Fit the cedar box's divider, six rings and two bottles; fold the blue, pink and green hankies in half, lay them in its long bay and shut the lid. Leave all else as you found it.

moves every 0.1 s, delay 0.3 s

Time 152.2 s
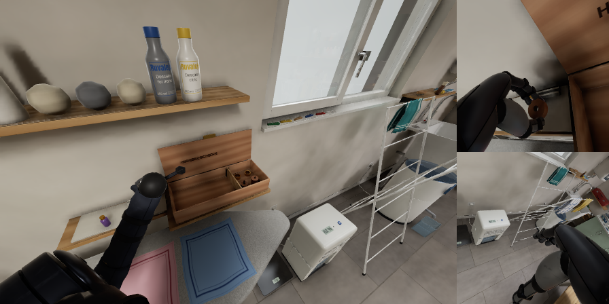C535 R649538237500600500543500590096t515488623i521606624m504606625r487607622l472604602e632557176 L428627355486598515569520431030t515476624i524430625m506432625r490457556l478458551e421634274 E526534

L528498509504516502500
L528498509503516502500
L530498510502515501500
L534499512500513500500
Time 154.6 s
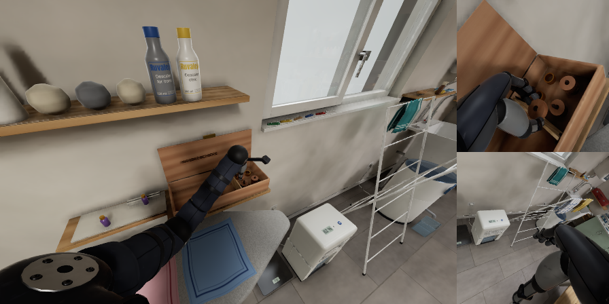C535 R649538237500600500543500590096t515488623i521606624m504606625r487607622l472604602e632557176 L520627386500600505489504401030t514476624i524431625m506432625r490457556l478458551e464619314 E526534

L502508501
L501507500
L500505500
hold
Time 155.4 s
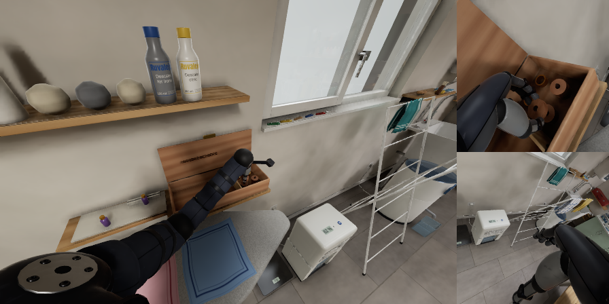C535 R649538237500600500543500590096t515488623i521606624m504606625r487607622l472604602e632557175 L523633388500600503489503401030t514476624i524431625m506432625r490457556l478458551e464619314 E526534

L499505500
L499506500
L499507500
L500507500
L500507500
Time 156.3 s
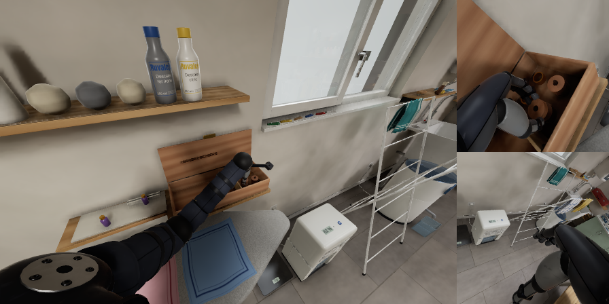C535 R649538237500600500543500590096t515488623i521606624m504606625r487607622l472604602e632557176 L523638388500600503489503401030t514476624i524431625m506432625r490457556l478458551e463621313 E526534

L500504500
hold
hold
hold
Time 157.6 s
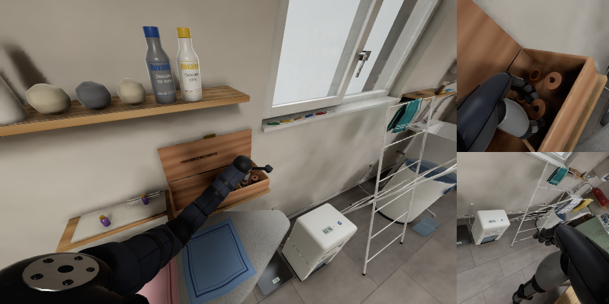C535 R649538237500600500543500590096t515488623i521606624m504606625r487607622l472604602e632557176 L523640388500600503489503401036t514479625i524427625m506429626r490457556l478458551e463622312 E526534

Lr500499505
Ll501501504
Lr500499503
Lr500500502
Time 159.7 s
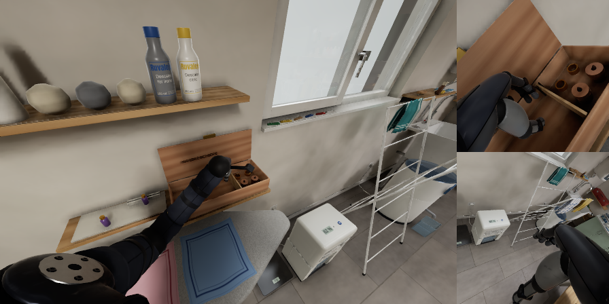C535 R649538237500600500543500590096t515488623i521606624m504606625r487607622l472604602e632557176 L496624379501598522498522402035t515477624i524428625m506427625r490460565l479461559e441626305 E526534

L456500485502493500500t500496500i500502500m500503500r500500499l501500499
L456499485503493501500t500502501i500498501m500499501r500500501l501500501
L455500485503493501500t500497500i500502500m500501500r500500499l501500500
L456500486502493501500t500501500i500503500m500503500r500500501l500500501
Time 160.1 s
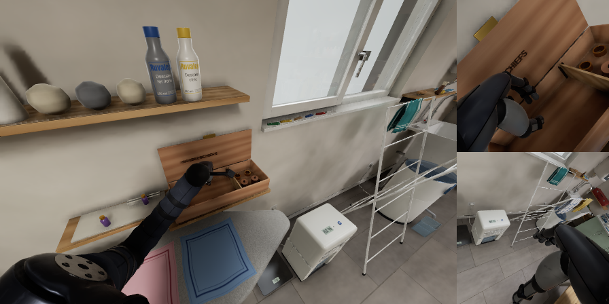C535 R649538237500600500543500590096t515488623i521606624m504606625r487607622l472604602e632557176 L479624373498597525506525403030t515474624i524430625m506429625r490460565l478461559e430628298 E526534

L457500486502493500500t500497500i500502500m500502500e470495472
L458499487502493500500t500493498i499503499m500503499r500500498l500500498
L458500491500492500500t500499500i500501500m500501500r500500501l501500500
L459500494499491500500t500496499i500503499m500503499r500500499l500500499
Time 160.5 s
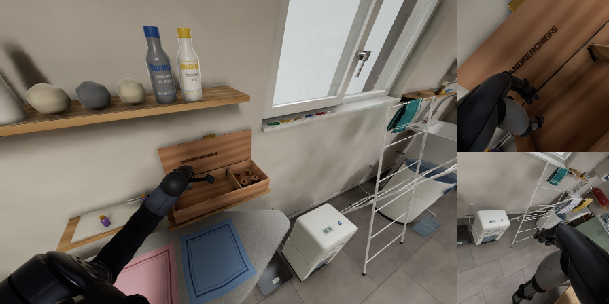C535 R649537237500600500543500590096t515488623i521606624m504606625r487607622l472604602e632557175 L458624366495596529517530406026t515473624i524432625m506432625r490460566l479461560e413627283 E526534

L461500496498490500500t500502501i500499501m500500501r500500501l500500501
L463500498497490500500t500504501i500500501
L465500498497491499500
L467500497498492500500
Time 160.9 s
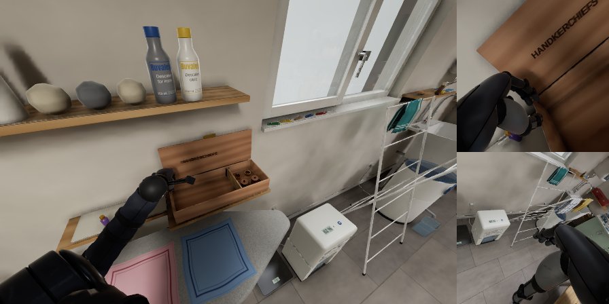C535 R649537237500600500543500590096t515488623i521606624m504606625r487607622l472604602e632557175 L442623363492596528528529408020t515468623i524434625m506434624r490460565l479461559e408626275 E526534

L469501497498492500500e493496492
L470501498498492500500
L472500499498493499500
L475503499498494499500
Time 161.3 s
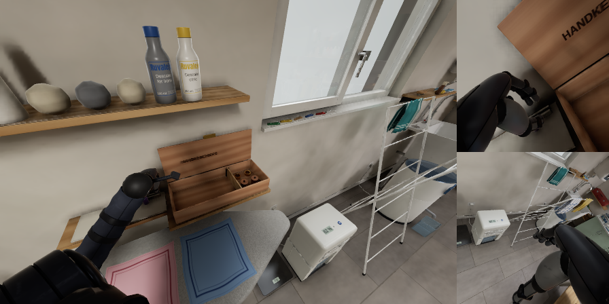C535 R649537237500600500543500590096t515488623i521606624m504606625r487607622l472604602e632557175 L425624362490597523541525412025t515473624i524433626m506433625r490460566l479461559e404624269 E526534

L479506500498496500500
L483510501498498500500
L487513502498499499500
L491514502
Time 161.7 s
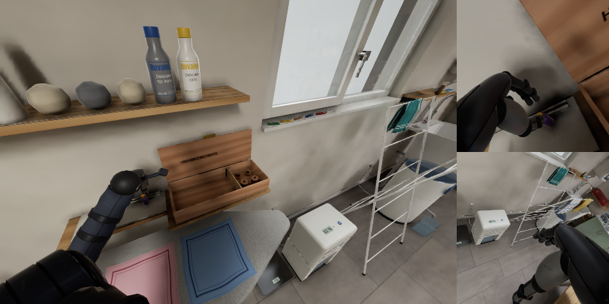C535 R649537237500600500543500590096t515488623i521606624m504606625r487607622l472604602e632557175 L414625361489598519549522416025t515473624i524433626m506433625r490460566l479461559e403624267 E526534

L495514501
L497514501499500500500
L499513501
L500511500
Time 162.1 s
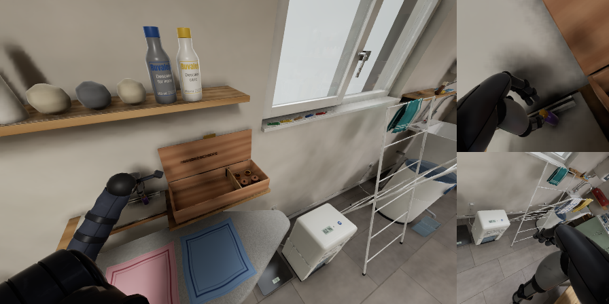C535 R649537237500600500543500590096t515488623i521606624m504606625r487607622l472604602e632557176 L410630362490598517550520416025t515473624i524433626m506433625r490460566l479461559e403624265 E526534

L500509500
L499507500
L500505500
L500503500
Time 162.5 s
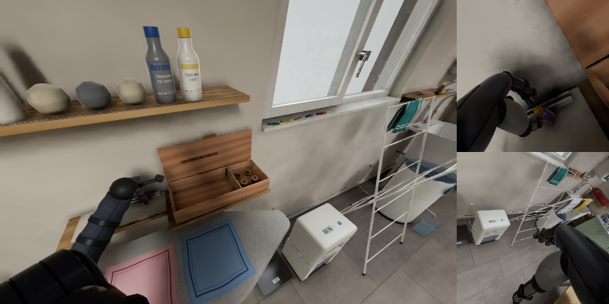C535 R649537237500600500543500590096t515488623i521606624m504606625r487607622l472604602e632557175 L409636362490598516550519415025t515473624i524433626m506433625r490460566l479461559e404626263 E526534

hold
hold
hold
Lt500495500i500506500m500505500
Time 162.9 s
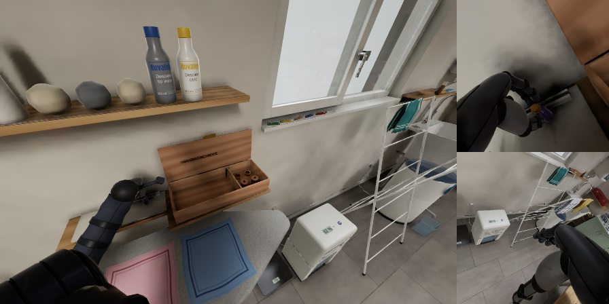C535 R649537237500600500543500590096t515488623i521606624m504606625r487607622l472604602e632557176 L409637362490598516550519415025t515473624i524433626m506433625r490460566l479461559e405626262 E526534

hold
Lt500495500i500507500m500506500
Lt500496500i500507500m500506500
Lt500496500i500507500m500506500
Lt500498500i500504499m500506500
Lt500497499i499503499m500501499
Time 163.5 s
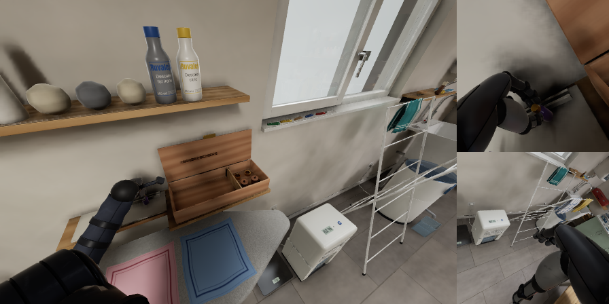C535 R649537237500600500543500590096t515488623i521606624m504606625r487607622l472604602e632557176 L409637362490598516550519415013t515468624i524440626m506439626r490460566l479461559e405626262 E526534

Lt501492497i499504498m500502498r500500499l500500499
Lt501487496i499506498m500504497r500500497l501500497
Lt501487496
Li498507498m500505498r500500497l501499497
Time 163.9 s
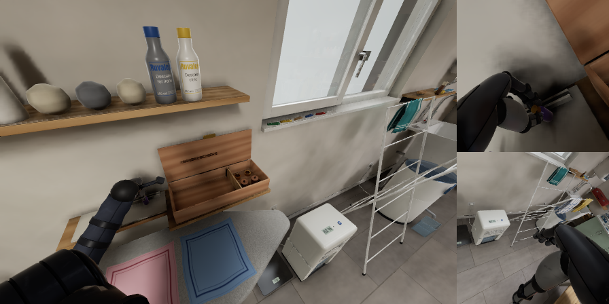C535 R649538237500600500543500590096t515488623i521606624m504606625r487607622l472604602e632557176 L409637362490598516550519415010t515468625i524444626m506443626r490460566l479461559e405626262 E526534

Lr500500497l501500497
Ll500500498
Lr500500497l500500498
hold
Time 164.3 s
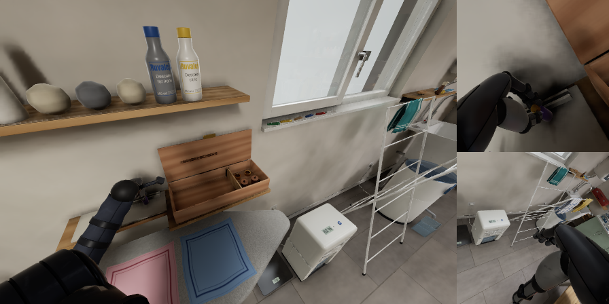C535 R649537237500600500543500590096t515488623i521606624m504606625r487607622l472604602e632557175 L409637362490598516550519415008t515466624i524444626m506442625r490460562l479461556e405626262 E526534

Lr500499497l500499498
hold
L500498500e497498500
L500494500r500499499l500499499e496497501
L500490500e497497503
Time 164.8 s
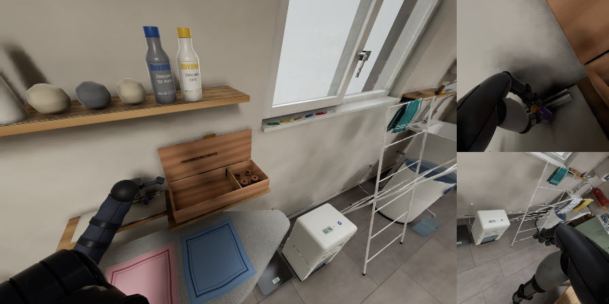C535 R649537237500600500543500590096t515488623i521606624m504606625r487607622l472604602e632557176 L409637362490598516550519415008t515466624i524444626m506442625r490459558l479460552e405626262 E526534

L500486500e497497505
L501483499r499499499l500499499e496497507
L503480498501500500500e496497508
L507478497e496496509
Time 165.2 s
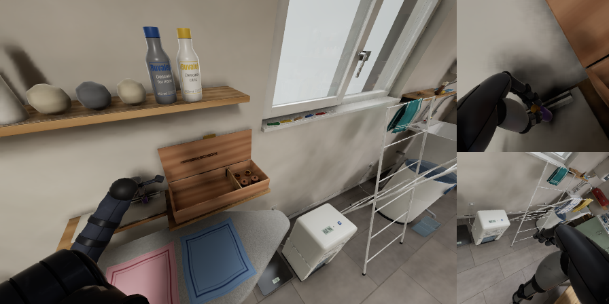C535 R649538237500600500543500590096t515488623i521606624m504606625r487607622l472604602e632557176 L409634362490598516550519415008t515466624i524444626m506442625r490459557l478459551e404625263 E526534

L512476494501500501500
L517476494502500501500
L523478495502501501500
L529484498501502501500
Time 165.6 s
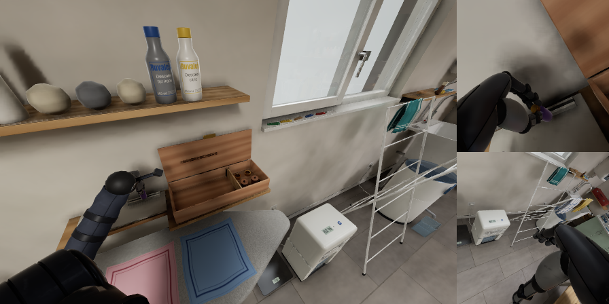C535 R649538237500600500543500590096t515488623i521606624m504606625r487607622l472604602e632557176 L412626361490598517550520416008t515466624i524444626m506442625r490458556l478458551e402623266 E526534

L535491503501504501500
L539496506502505501500
L541498507502505501500
L541499507501505501500e510499525
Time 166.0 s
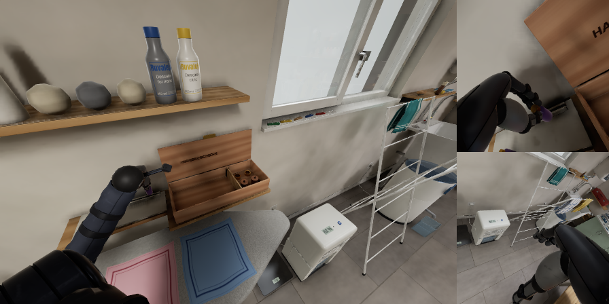C535 R649538237500600500543500590096t515488623i521606624m504606625r487607622l472604602e632557176 L425617360488597521547524415008t515466624i524444626m506442625r490458556l478458551e403622275 E526534

L541499508501505500500e513499526
L540499510501504500500
L539499512501504500500
L538499516500504499500
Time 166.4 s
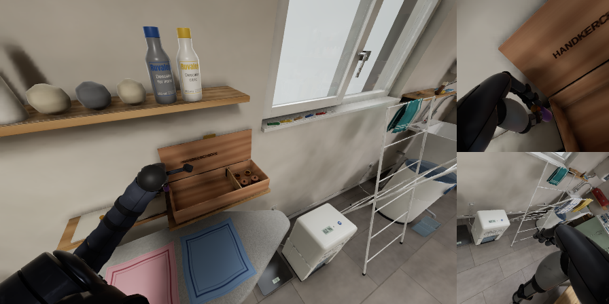C535 R649538237500600500543500590096t515488623i521606624m504606625r487607622l472604602e632557176 L443616363488596524540527412008t515466624i524444626m506442625r490458556l478458551e408622286 E526534

L538500518499503499500
L537500519499503499500
L537500519
L537499519499502499500t502488497r500499500
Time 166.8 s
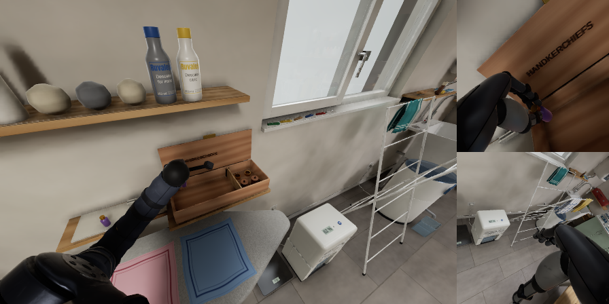C535 R649538237500600500543500590096t515488623i521606624m504606625r487607622l472604602e632557176 L457616369490596525536527411008t515466624i524444626m506442625r490458556l478458551e416623295 E526534

L537500519499503499500
L536500519500503500500
L536500518500503500500
L537499519499503499500e528492516
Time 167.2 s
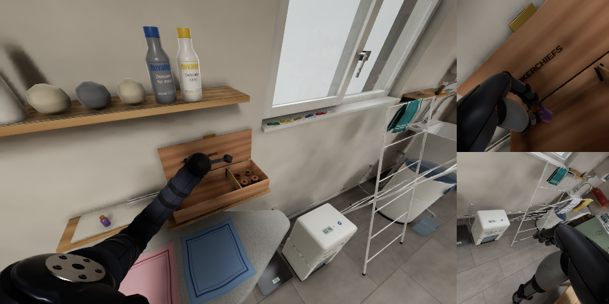C535 R649538237500600500543500590096t515488623i521606624m504606625r487607622l472604602e632557176 L474616377491597523533525409008t515466624i524444626m506442625r490458556l478458551e430623305 E526534

L537500519499503499500e528491516
L536500519500502499500
L536500519500502499500
L536500520499502499500
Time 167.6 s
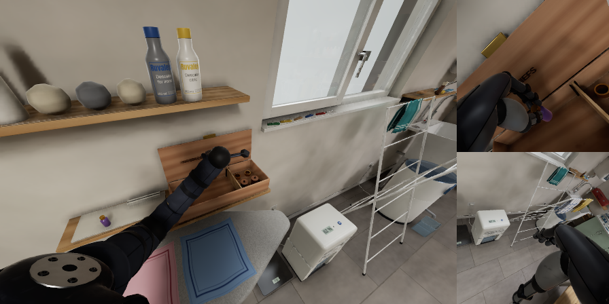C535 R649538237500600500543500590096t515488623i521606624m504606625r487607622l472604602e632557176 L492616387492597522529523407008t515466625i524444626m506442625r490457556l478458551e447619315 E526534

L536501520
L534502521499501499500
L532504520
L530504519
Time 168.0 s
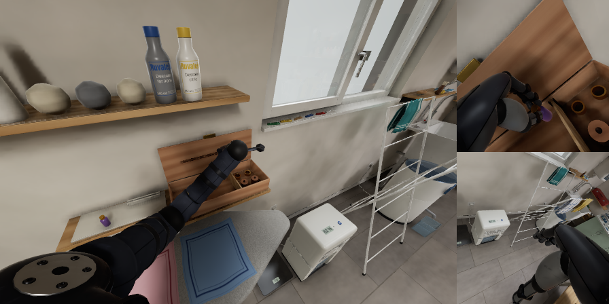C535 R649537237500600500544500590096t515488623i521606624m504606625r487607622l472604602e632557175 L506616394493598521527522406008t515466625i524444626m506442625r490457556l478458551e457615319 E526534

L527503518500500499500
L524503516499500499500
L521505514
L517508512
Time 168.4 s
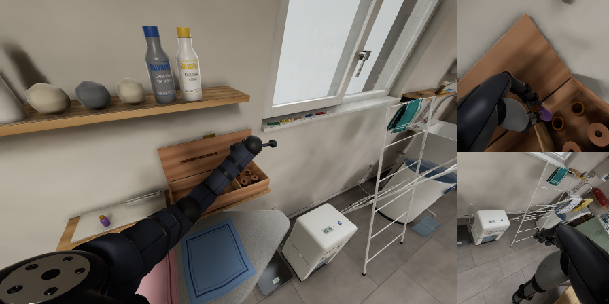C535 R649537237500600500543500590096t515488623i521606624m504606625r487607622l472604602e632557175 L521618404494598519526520406008t515466625i524444626m507442625r490457556l478458551e473607323 E526534

L512512509500500500500
L507515506
L503516503
L501514502
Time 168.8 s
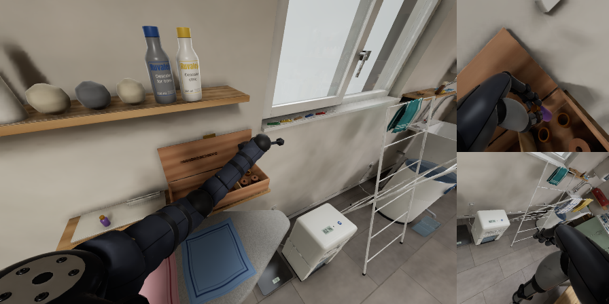C535 R649537237500600500543500590096t515488623i521606624m504606625r487607622l472604602e632557175 L529621409494598518527519405008t515466625i524444626m507442625r490457556l478458551e481601324 E526534

L500512501
L500510500
L500508500
L500505500
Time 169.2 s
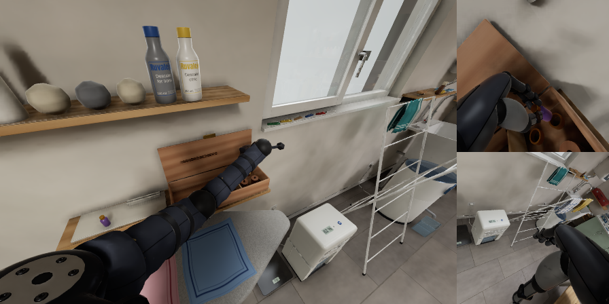C535 R649537237500600500543500590096t515488623i521606624m504606625r487607622l472604602e632557175 L530628410494598518527519406008t515466625i524444626m507442625r490457556l478458551e482602323 E526534

hold
hold
hold
L500501500
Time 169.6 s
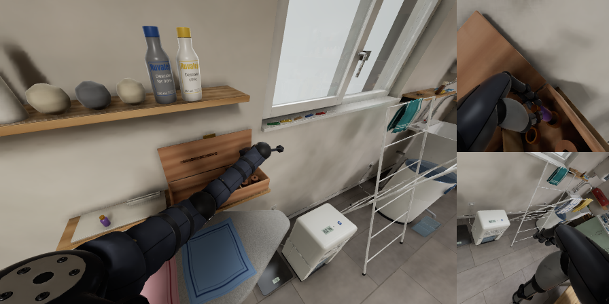C535 R649537237500600500543500590096t515488623i521606624m504606625r487607622l472604602e632557175 L530630410494598518527519406008t515466625i524444626m507442625r490457556l478458551e482603322 E526534

L500502500
L501504500
L501505500
L500505500
L500505500
L500505500
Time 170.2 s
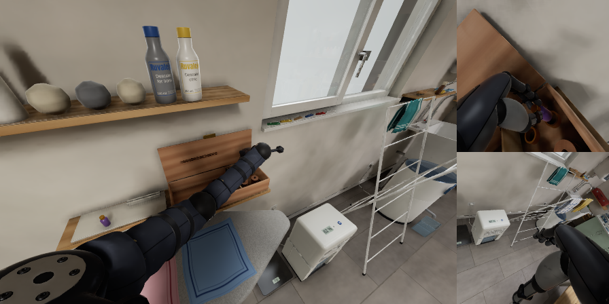C535 R649537237500600500543500590096t515488623i521606624m504606625r487607622l472604602e632557175 L530631410494598518527519406008t515466625i524444626m507442625r490457556l478458551e482603322 E526534

L500505499
L500505499
L500505500
L500505500
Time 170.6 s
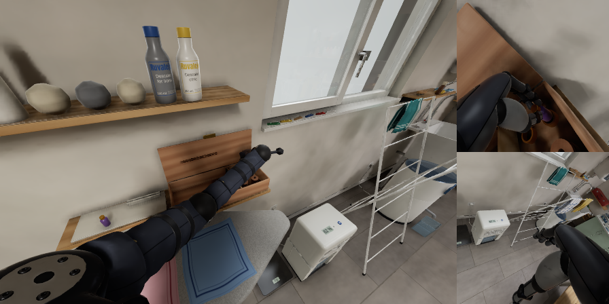C535 R649537237500600500543500590096t515488623i521606624m504606625r487607622l472604602e632557175 L531633411494598518527519406008t515466625i524444626m507442625r490457556l478458551e482604322 E526534

L500505500
L500505500
L499504500
hold
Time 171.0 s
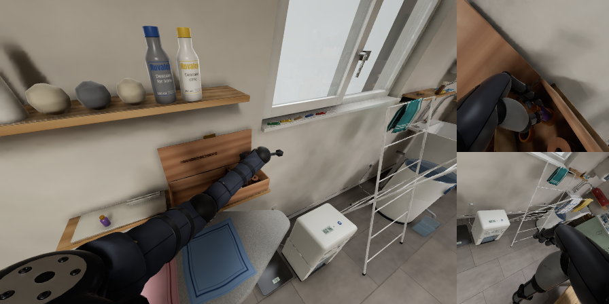C535 R649537237500600500543500590096t515488623i521606624m504606625r487607622l472604602e632557175 L531636410494598518527519406008t515466625i524444626m507442625r490457556l478458551e483604321 E526534

hold
hold
L500501500
hold
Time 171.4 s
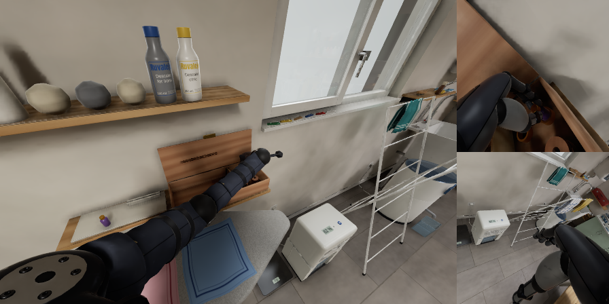C535 R649537237500600500543500590096t515488623i521606624m504606625r487607622l472604602e632557175 L531637410494598518527519406008t515466625i524444626m507442625r490457556l478458551e482605321 E526534

hold
hold
hold
Lt501491497i499505498m499503499
Lt500497499i500502499m500501499
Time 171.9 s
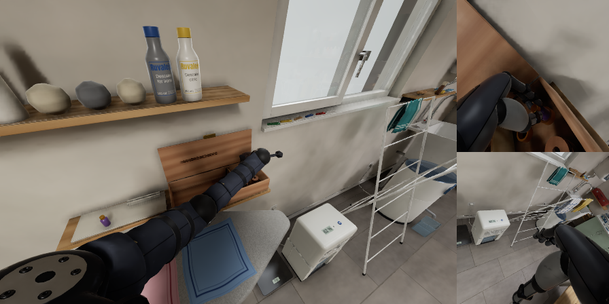C535 R649537237500600500543500590096t515488623i521606624m504606625r487607622l472604602e632557175 L531637410494598518527519406008t515466624i524444626m506442625r490457556l478458551e483605321 E526534

Lt500501500i500499500m500499500
L500500500t500502500i500498500m501498500
Lt500503500i499497500m500497500
Lt500504500i500496500m500496500
Lt500505500i500492500m500495500r500501502l500502504
Lt500502500i500495499m500497500r500502506l500501503
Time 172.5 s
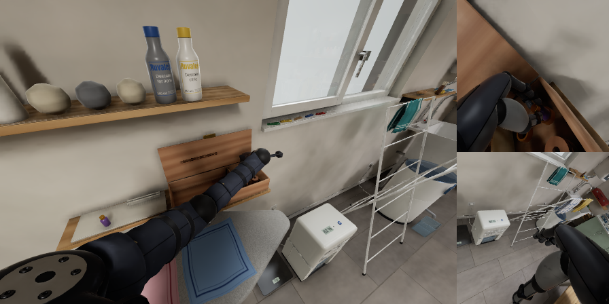C535 R649537237500600500543500590096t515488623i521606624m504606625r487607622l472604602e632557175 L531637410494598518527519406012t515468625i524442626m507440625r490457556l478458551e483605321 E526534

Lr500501504l501502506
Ll501500503
Lr500500502l500500503
Ll500500502
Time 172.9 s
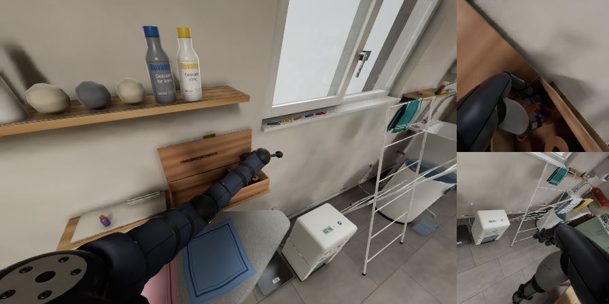C535 R649537237500600500543500590096t515488623i521606624m504606625r487607622l472604602e632557175 L531637410494598518527519406022t515472624i524435625m506435625r490459561l478460555e483605321 E526534

Lr500500502
Lr500500502
Lr500500502l501500501
Lr500500502
L499495500
L499490500r500501501l500501501e496496504
L498486498r500501501
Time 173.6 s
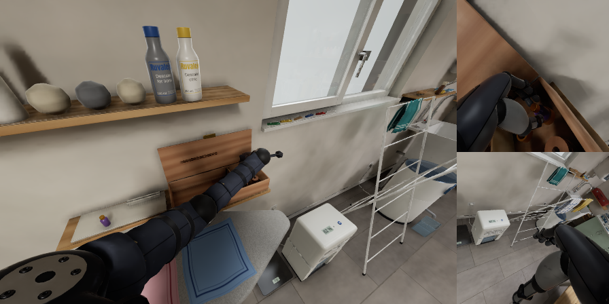C535 R649537237500600500543500590096t515488623i521606624m504606625r487607622l472604602e632557175 L531637410494598518527519406021t515471624i524435625m506435625r490459565l479460559e483605321 E526534

L495484495
L489483490499500500500
L484482485
L479484482
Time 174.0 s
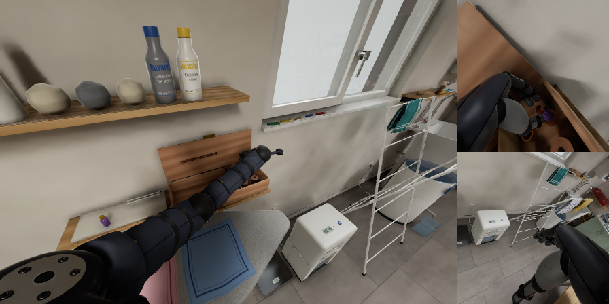C535 R649537237500600500543500590096t515488623i521606624m504606625r487607622l472604602e632557175 L530632409494598519527519406021t515471624i524435625m506435625r490460566l479461560e480604322 E526534

L473486480
L466492479500499500500
L461497478501498500500m500499500
L459500478502497501500
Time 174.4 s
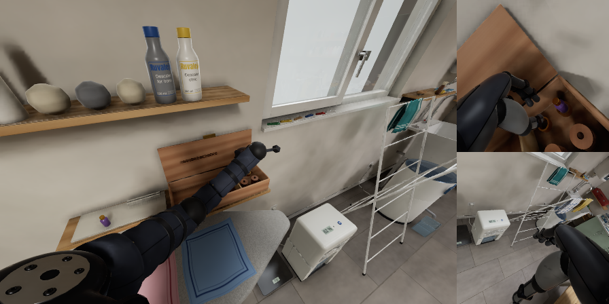C535 R649537237500600500543500590096t515488623i521606624m504606625r487607622l472604602e632557175 L521625402495598518526519405021t515471624i524435625m506435625r490460566l478461560e471610321 E526534

L459500478502497501500t500501500
L458500478501498501500e463513488
L458500478501498501500i500499500e462510487
L459500478502497501500e463509485
